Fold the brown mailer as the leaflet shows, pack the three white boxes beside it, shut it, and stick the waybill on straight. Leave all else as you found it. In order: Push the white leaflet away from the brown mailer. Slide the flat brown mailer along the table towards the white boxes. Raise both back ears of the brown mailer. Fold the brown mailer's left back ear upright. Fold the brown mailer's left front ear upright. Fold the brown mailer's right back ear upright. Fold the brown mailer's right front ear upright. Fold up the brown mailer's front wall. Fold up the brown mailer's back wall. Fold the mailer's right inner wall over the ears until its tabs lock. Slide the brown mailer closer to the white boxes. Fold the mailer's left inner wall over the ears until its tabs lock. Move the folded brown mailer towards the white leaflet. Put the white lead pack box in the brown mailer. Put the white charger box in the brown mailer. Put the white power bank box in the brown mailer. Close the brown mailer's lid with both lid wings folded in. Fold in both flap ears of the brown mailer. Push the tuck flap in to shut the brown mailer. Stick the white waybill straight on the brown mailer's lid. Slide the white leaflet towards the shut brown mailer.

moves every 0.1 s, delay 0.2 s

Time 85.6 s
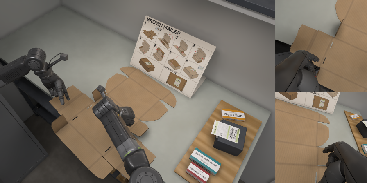C552 R485720378475596510590520538072t516488623i515606624m506543574r490540566l478539560e507668291 L422706396533570437508431428072t515512623i515394624m506457574r490460566l479461560e337683389

R527489490504530522500 L526507508524523501500
R528491490504533525500 L525507508524523500500
R530493491504538528500 L524507507524523500500
R530494491505541530500 L524508507524523500500
R529496491505543531500e507512479 L524509507524523501500
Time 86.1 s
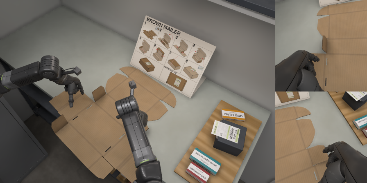C552 R496714375453583531587550498072t515488623i515606624m506543574r490540566l478539560e512670283 L434710402511591460476464410072t515512623i515394624m506457574r490460566l479461560e348683391

R528499491505542530500 L524513505522522501500
R523509493504534525500 L525524499518517500500
R517522494503524518500 L525539491513512500500e512516494
R509533496501513509500 L523553485507507500500e514523491
R504537497 L520558483e515526488
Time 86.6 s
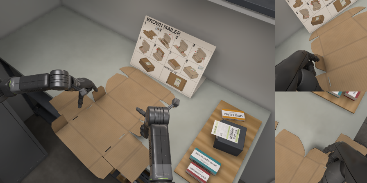C552 R510712373454555570537583459072t515488623i515606624m506543574r490540566l478539560e515676273 L445717406500600494444496417072t515512623i515394624m506457574r490460566l479461560e353685391

R499531500501501500500 L513551486e511524488
R494521503501500500500 L507538491
R488511509 L502523496
R483502514 L500512498
R480490517501500500500
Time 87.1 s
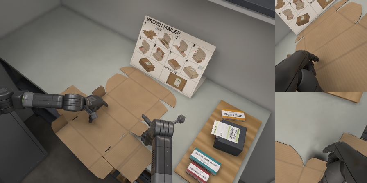C552 R512727373457550576524587457072t515488623i515606624m506543574r490540566l478539560e514684270 L454741401500600500439500421072t515512623i515394624m506457574r490460566l479461560e359695386

R481479517501500501500 Li501500500
R480473519 Lt502498501
R479474520501500501500
R474481523502500501500e493491520 Lt502497501
R472489525 Lt503496502
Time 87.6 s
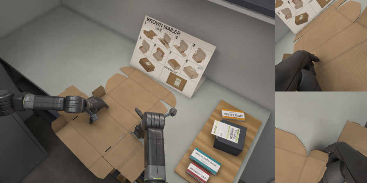C552 R505723380457549576524587458072t515488623i515606624m506543574r490540566l478539560e511683278 L455743401500600501439501421073t514514622i514395624m506457574r490460566l479461560e360696385

R471501526502500501500 Li502499500
R472511525502500501500 Li502498500
R476522521502500501500i500498501 Lt503495502
R480527517502500501500 Lt503495502
R488523511i499499500
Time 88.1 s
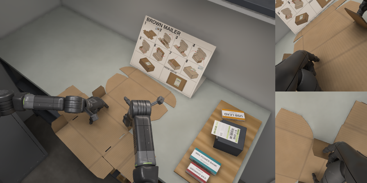C552 R491719392456546577523589460072t515488623i515606624m506543574r490540566l478539560e505682288 L454743401500600501439501421073t514514622i515395624m506457574r490460566l479461560e360696385

R494512505 Lt503495502
R504490496
R513472488500500499500i500504498 Lt503494502
R522465481499500499500i500506498
R525471477498500499500i500507498e519484482 Lt503494502
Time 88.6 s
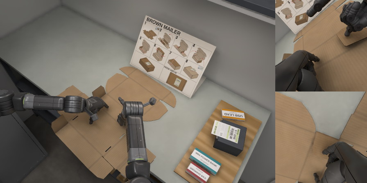C552 R485727398456544578522590461069t515488623i515601625m506543574r490540566l478539560e501686292 L454743401500600501439501421073t515514623i515395624m506457574r490460566l479461560e360696385

R526479475i500504499
R525480477498500499500
R520479482
R513476488 Lt504493502
R506484493
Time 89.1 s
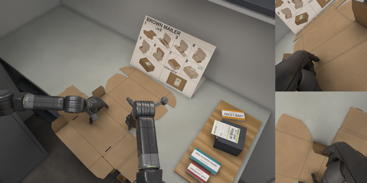C552 R497713387457547577523588459071t515488623i515605624m506543574r490540566l478539560e509680283 L454743401500600500439501421073t515513623i515394624m506457574r490460566l479461560e360696386

R502493497
hold
hold
R500499500 Lt504492503
hold
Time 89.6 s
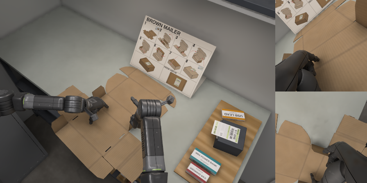C552 R500707384457548577524588459071t515488623i515604624m506543574r490540566l478539560e512677281 L454743401500600500439500421073t515513623i515394624m506457574r490460566l479461560e360696386

hold
R501500501
hold
hold
hold
R500493484501490501500
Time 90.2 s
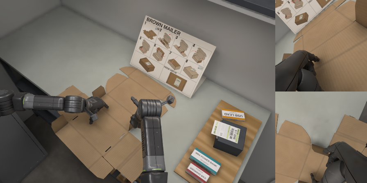C552 R501707384457548577524588459071t515488623i515604624m506543574r490540566l478539560e511677281 L454743401500600500439500421072t515513623i515394624m506457574r490460566l479461560e360696386

R499488466503480503500 Lt504492503
R494487446504474504500
R484493435504474504500e516506447
R471503431503481502500
R460514431
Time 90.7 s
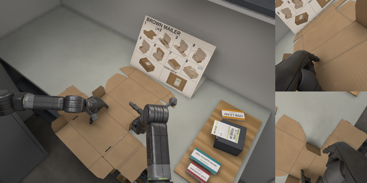C552 R499704373441544568529590467071t515488623i515604624m506543574r490540566l478539560e515678272 L454743401500600500439500421072t515513623i515394624m506457574r490460566l479461560e360696386

R454525434 Lt504491503
R454531437
R459541445
R466549454 Li501500500
R476549471500499501500
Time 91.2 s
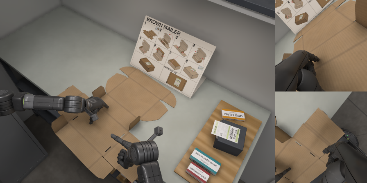C552 R482711340430541558532591475071t515488623i515604624m506543574r490540566l478539560e519683243 L454742400500600500439500421072t515512623i515394624m506457574r490460566l479461560e360696385

R485544485
R492537497e495511497 Lt505493502i501501500
R495533503e496511503
R494525508
R491515510
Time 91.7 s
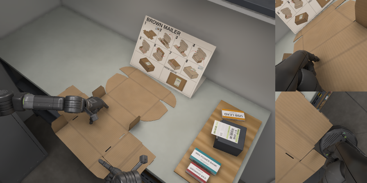C552 R471732326429540558532592475071t515488623i515604624m506543574r490540566l478539560e515689229 L454742400500600500439500421071t515512623i515394624m506457574r490460566l479461560e360696385

R489498510 Li501499499
R490481510 Li501498499
R493468508 Li501498499
R495463506 Li501497499
R491462508 L499507499
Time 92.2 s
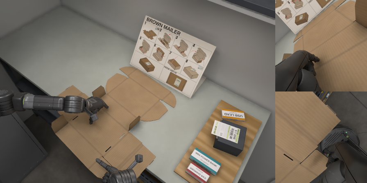C552 R467736330429540558532591475071t515488623i515604624m506543574r490540566l478539560e514693234 L454742400500600501439501421072t515513623i515395624m506457574r490460566l479461560e360696386

R486465514 Li501497498
R480471519i501500500
R476478524
R473487527 Li501497498
R471496528e493506541
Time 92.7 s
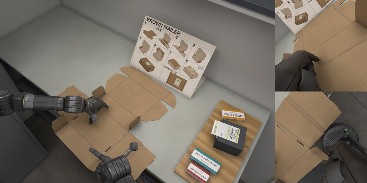C552 R461720335429541558532591475072t515488623i515605624m506543574r490540566l478539560e516690243 L454742400500600500439500421072t515512623i515394623m506457574r490460566l479461560e360696386

R472508527i500503499 Li501496498
R474517525 Li501496498
R479526521 Li501496498
R484530516i500502499
R490525510 Lt504492502i501495497
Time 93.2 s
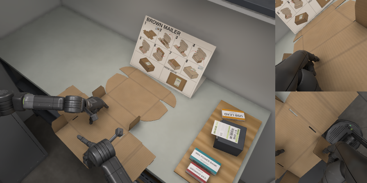C552 R449719346429541558532591475071t515488623i515604624m506543574r490540566l478539560e512694261 L454743400500600500439500421072t515512623i515394623m506457574r490460566l479461560e360696386

R496514504
R503493498
R508476492i501505498
R514467487i500506498
R519469483i500507498 Lt504494501i501495497
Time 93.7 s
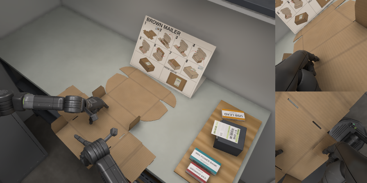C552 R443728351429541558532591475070t515488623i515602625m506543574r490540566l478539560e508699265 L454743400500600500439500421072t515512623i515393623m506457574r490460566l479461560e360696386

R522478481i500504499
R523485480i499500500 Lt504495501
R522486480i500498501e511485474
R520482482e511483477
R516479486 Lt503496500
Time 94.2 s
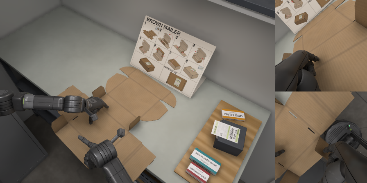C552 R452716343429541558532591475073t515488623i515607623m506543574r490540566l478539560e514692257 L454743400500600500439500421072t515512623i515392623m506457574r490460566l479461560e360696386

R511480490 Lt504497500
R506486496 Lt505497500
R503494499 Lt502496501
Li500495497
Lt502495501
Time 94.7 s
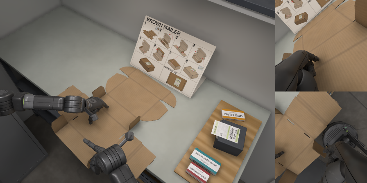C552 R459707337429541558532591475072t515488623i515606624m506543574r490540566l478539560e518686249 L454743400500600500439500421073t515512622i515392623m506457574r490460566l479461560e360696386

Lt506496501
Lt504496501
hold
R500500502 Lt504496501i501495498
hold
R501500502 Li502496498
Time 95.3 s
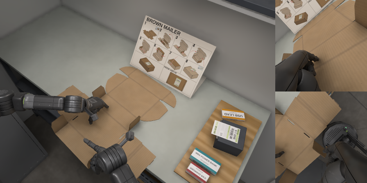C552 R459707337429541558532591475072t515488623i515606624m506543574r490540566l478539560e518686249 L454743400500600500439500421073t515513622i515392623m506457574r490460566l479461560e360696386

hold
Li501498499
Li501498499
hold
Li501498499
hold
Li500499499
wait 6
Li500499499
hold
hold
hold
hold
Re502494500
Re505485499
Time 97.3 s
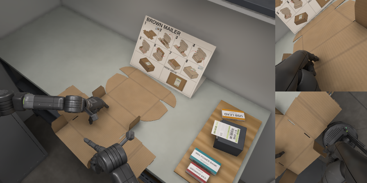C552 R459707337429541558532591475072t515488623i515606624m506543574r490540566l478539560e518686249 L454743400500600500439500421074t515513622i515392623m506457574r490460566l479461560e360696386

Re508476498
R500500500e508473498
Re507474499
Re506476499 Li501499499
hold
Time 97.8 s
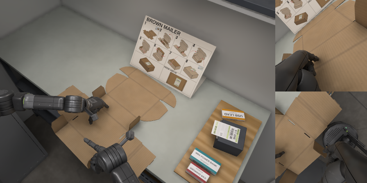C552 R459707337429541558532591475072t515488623i515606624m506543574r490540566l478539560e520678249 L454743400500600500439500421074t515513622i515392623m506457574r490460566l479461560e360696386

hold
hold
hold
Li500499499
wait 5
R502497503496495492500 L495498499500499500500
R505495505492489483500 L491487498499499501500
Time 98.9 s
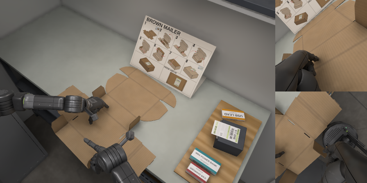C552 R459707337429541558532591475072t515488623i515606624m506543574r490540566l478539560e522672249 L454743400500600500439500421074t515513622i515392623m506457574r490460566l479461560e360696386

R506491509488483472500 L486472497498499501500i500499499
R506491509484478465500e491462564 L483459498498500502500t498501501i500499500
R506489510482476460500 L480454497497500502500t497503501i500499500
R505490510483476461500e475452567 L481455496497500503500
R504492508485479466500e473449554 L484461496497500502500
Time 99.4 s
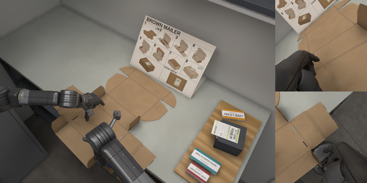C552 R463706340440574532569567474072t515488623i515606624m506543574r490540566l478539560e520664266 L449732399498600497439496421070t517510623i515394624m506457574r490460566l479461560e357692387

R504495505489484474500e473451539 L488470496497500502500
R503496502494491484500e483467521 L494482497
hold
hold
hold
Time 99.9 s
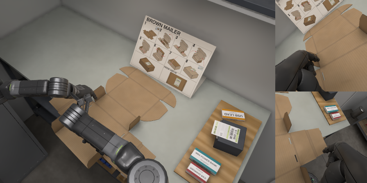C552 R466704342475597504596526487072t515488623i515606624m506543574r490540566l478539560e509642288 L443718398495600493439491421071t516512623i515395624m506457574r490460566l479461560e354685391

hold
L499499499
hold
R499499497 L498498499
R499499497 L498498499
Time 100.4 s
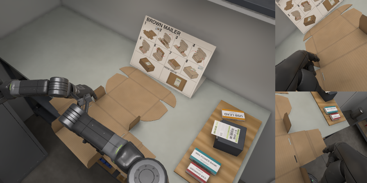C552 R466704342475597504596526487072t515488623i515606624m506543574r490540566l478539560e509641289 L443718398495600493440491421071t516512623i515395624m506457574r490460566l479461560e354685391

R499499497
hold
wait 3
Li501500500m500500507r500501502
Li503500500m499493527r500503515l501502508
Li505499500m498467545r498485543l500496531
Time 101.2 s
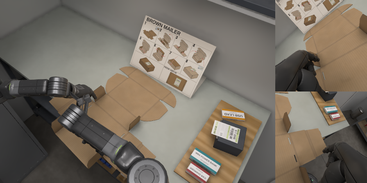C552 R465704341475597504596526487072t515488623i515606624m506543574r490540566l478539560e509641289 L443718398495600493440491421071t516512623i515395624m506457574r490460566l479461560e353685391

Lm498444541r497453552l496469547
Lm499451521r497439536l491439533
Li501497499m500469504r500454512l492444511
Lm500486500r500479500
Lr500488498l501487495
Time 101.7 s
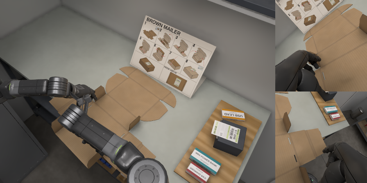C552 R465704341475597504596526487072t515488623i515606624m506543574r490540566l478539560e509641289 L443718398495600493440491421095t516512623i520397625m504407626r487420623l473432609e353685391

Ll502493497
Ri501500500m500500506r500499502
Ri503500500m499505525r500497515l501498508 Ll500499499
Ri505500500m498530544r498516543l500504531
Rm499552541r496551552l496532547
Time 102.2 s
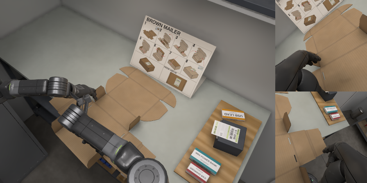C552 R465704341475597504596526487071t515488623i516605624m506543576r490540567l478539560e509641289 L443718398495600493440491421096t516512623i521396625m504393626r487394621l472397603e353685391

Rm499551523r497565536l491562533
Ri501501500m500532507r500544512l492556511
Rm500516500r501519499l499531495
Rr500509498l501511495
R498499499500498499500t500503501i500491501m500496499r500501498l502486504 L499499499501501500500t500497501i500504501m500504500r500504500l500504502
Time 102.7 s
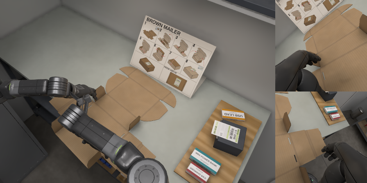C552 R465704341475597504596526487096t515488623i521606624m504599626r487598624l471592608e509641289 L443718398495600493440491421096t515512623i521396625m504393626r487393621l473399604e353685391

R493500501501492496500t500509501i500485501m500488500r500492499l501496502e492484506 L498499499501503499500t500491501i500510500m500510499r500510500l500509504
R487501504503483491500t500511501i500485501m500488500r500489500l500497502e486480512 L496499500502506499500t499489501i500510500m500511499r500512500l500512504e490497501
R480502506505474486500t500512500i500487500m500488500r500488500l500498501e482482518 L493499500502509498500t499488500i500507499m500511500r500512500l500512502
R475502508507469484500t499511500i500487500m500488500r500488500l500489502e481488520 L492497501503511497500t500489500i500508500m500512501r500512500l499510500
R474504508507466483500t500512500i500488500m500488500r500488500l500488501 L492500501502512497500t500489500i500512500m500512500r500512500
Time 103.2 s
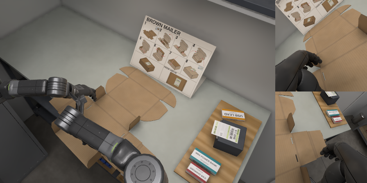C552 R464705342479598503598521498082t516496625i521592625m504594625r488596622l472594607e506637291 L442718398495600494437492423084t515503625i521406626m504403625r487403621l473410609e351685391

R474504508507466482500t500512500i500495500m500488500r500488500l500490500 L492499501503512497500t500488500i500511500m500512500r500512500
R475504507507467483500t500511500i500495500m500495500r500495500l500497500 L493499501503513497500t500499500i500499500m500501500r500504500l500496500
R476505506507469484500t500509500i500496500m500495500r500495500l500496500e481499518 L494500501502515497500t501487499i500505500m500504500r500504500l501500500
R478507505507472486500t500505500i500495500m500498500r500497500 L496503501501519498500t500499500i501504500m500504500l500501500
R479509504506476489500t500499500i500499500m500499500r500499500l500501500 L498505501501522499500t500497500i500504500
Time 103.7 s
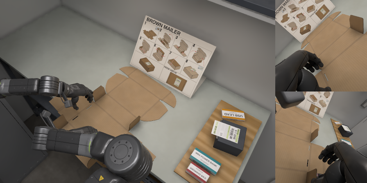C552 R452707347505599510586491551048t515514624i521578625m504577625r488578622l472579609e496632301 L438718399499600499423499437055t515488625i520418626m504418626r487420621l472419609e342683390

R481512504504481492500t500501500i500499500m500499500r500498500l500499500 L500508500500526500500t500493499i500504499m500503499
R483514503503485494500t501513498i500494499m500496499r500499500l500499500 L502510499500530501500t500499500i500501500m500501500
R485516503503489496500t500501500i501500500m499500500e491518512 L504513499499535502500
R486516502503491498500t500498500i500502500m499500500e497527509 L505514499499538502500
R487517502502493499500e501533507 L506515499498539502500t500502500e509501502
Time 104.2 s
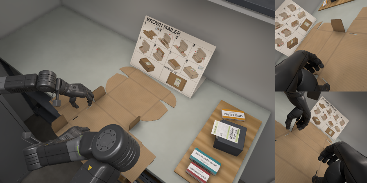C552 R443712350517596522558472577037t515521624i521572625m504574625r488575622l472577609e488634308 L437721400500600500404500471042t515480624i521424625m504423625r487422621l472420609e336682389

R487518502502494500500e501534506 L506515498499540503500e527505503
R486518502502494499500e501535505 L507514498499540503500
R486518501502493499500e500535503 L507515497499540503500
R487518501502493499500e498533502 L506516498499538503500
R489520501502494499500e499533500 L505516498499535503500
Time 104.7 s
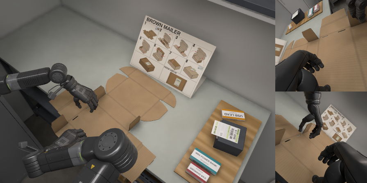C552 R436720352516595528547468583040t515519624i521574625m503574625r488575622l472577609e487649311 L440729400495600499406496534046t515484624i521423626m504423625r487422621l472420609e347683391

R491524500503496499500e497537499 L504517498499527502500
R493528498504497498500e497541497 L503517498500517501500
R496532497505499498500e498547493 L501519498500509501500
R498532497506500498500e498548489 L500518499
R500529498506500498500e500544486 L499516499
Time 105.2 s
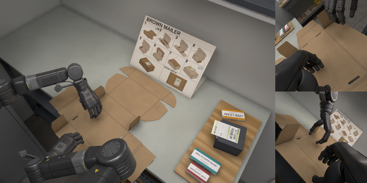C552 R431730353515593532539464585040t515519624i521574625m503574625r488575622l472577609e486666311 L442736400491600499433495574046t515484624i521423626m504423625r487422621l472420609e363685390

R501523499505500498500e501534486 L499514499501499500500
R504512502e503522488
R506504505e506510491 L498513501m499497502
R508499507e508505492 Lm499496502
R507497507e507504493 Li500497500m499495502
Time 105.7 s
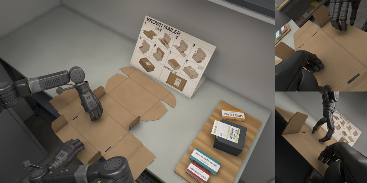C552 R430743352518590540537456582040t515519624i521574625m503574625r488575622l472577609e486685306 L443741399493600499437496578044t515484624i521424625m504426624r487422621l472420609e365687389

R505493505e507503494 Lm499494502
R503489503e506503494 Li500497501m499494503
R503485503e506505492 Li500497501m499493503
R505483505t499503500e508507489 Li500496501
R508482507499501501500e508505490 Li500496501m499492503
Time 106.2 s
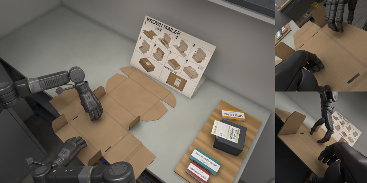C552 R433742355518590540537456582042t515517624i521574625m503574625r488575622l472577609e489687303 L443741399493600499437497578044t515484624i521424624m504425624r487422621l472420609e365687389

R511481510497502501500t499506499 Lm499492504
R515481514494504503500t499509499 Lm499492504
R518481518492506504500t499511499 Lm499492504
R521484521490509506500t499514499 Lm499491504
R523488523489510506500t499516499
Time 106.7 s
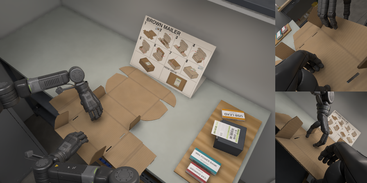C552 R435734357518592536540460583048t515511625i521574625m503574625r488575622l472577609e493687299 L443741399494600499437497577045t515484624i521423625m504424624r487422621l472420609e365687389

R524493523489510507500t499515499e503490502 Lm499490504
R521496520490508507500t500512499e503491502 Li501496501
R514498513494505505500 Lm500490504
hold
Lm500489504
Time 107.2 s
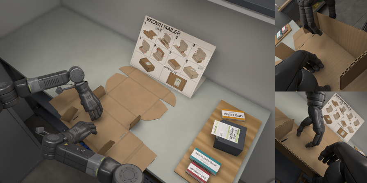C552 R443729365513597519553477581041t515518625i521574625m503574625r488575622l472577609e495683300 L443741399494600499437497577045t515484624i520423625m504424625r487422621l472420609e364687389

hold
hold
R504502503498501501500t501506499i500501500m501501500r500501500l500501500 Li501497500m499489504
R506502504496501503500t501499499i500507500m501507500r500506500l500507500 Lm499488504
R507503505495501504500t501491500i500512500m500512500r500512500l500512500
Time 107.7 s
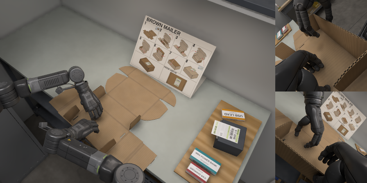C552 R445729367510598515556482581038t514521624i521574625m503574625r488575622l472577609e495683300 L443741400494600499437497577046t515484624i521422626m504424625r487422621l472420609e364687389

R507503505495501504500t501483500i500516500m500516500r500516500l501512499
R507504504494501504500t500479500i500517500m500517500r500516500l501511497
R506504504494502504500t500479499i500516500m500517500r500513500l500514494 Lm499487504
R506504503494502505500t499481496i500509500r500510500l499510495 Li500499500
R505504503494502505500i500505500m500506500r500507500l499506497
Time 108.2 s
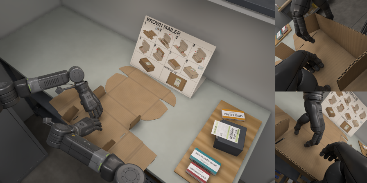C552 R447730368505600507558492581075t516502624i521592625m504592625r488592622l473591608e496682299 L443741400494600499437497577046t515484624i521422626m504424625r487422621l472420609e364687389

R505504502494502505500t499499499l500502499
R505505502494502505500t498504502 Lm500486504
R505505502494502505500t499508503
R505505502494502505500t498510504
R504506502494502505500t498510503 Li499500500m500485504
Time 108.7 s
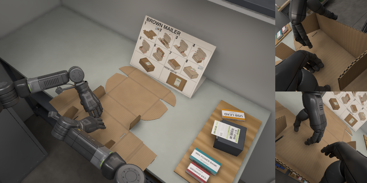C552 R448731369497600497561504579096t516480619i521603625m504603625r488603622l472602603e495683299 L443741400494600499437497577046t515484624i521422626m504424625r487422621l472420609e364687389

R504507502494502505500t498510503e498499502 Li499500500
R504509501494502505500t498511503 Li500501500
R504510501495502504500t499512503
R504512501495502504500t499512503 Lm500484504
R504514501495502504500t500513503
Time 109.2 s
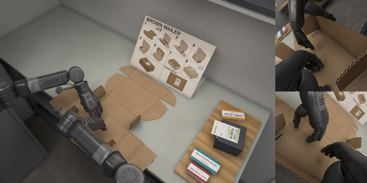C552 R448733369490599488563516576096t515485622i521603625m504603625r488603622l472602603e495683300 L442741400494600500437497577046t515484624i521422626m504423625r487422621l472420609e364687389

R504514501495502504500 Li500501500
R504513501495501504500t500508502
R503512501495501504500t500504501 Li500502500
R503511501495501504500t500502500 Lm499483504
R502511499496501504500
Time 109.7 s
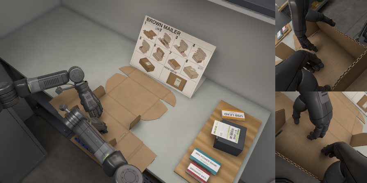C552 R449737369482596479563528572095t514493624i521603625m504603625r488603622l472602603e493685300 L443741400494600500437497577046t515484624i521422626m504424625r487422621l472420609e364687389

R501511498t501502500
Rt501501500m500503501
Rm500504501
Rt501500500m500504502
Rm500505502 Lm500482504
